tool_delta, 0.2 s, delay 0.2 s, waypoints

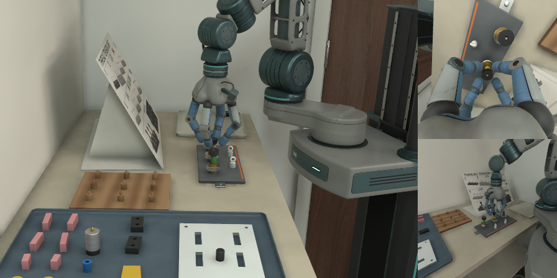R 26 432 1302, 0 100 0, -94 0 34, 35, tips 0 -27 157, 26 0 157, 0 27 157, -27 0 158. Base. Camera 504, 1 32 95, 100 -4 0

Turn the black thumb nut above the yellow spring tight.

R500500499500501398501t500500499i501500499m500500500r500500500 B500500500
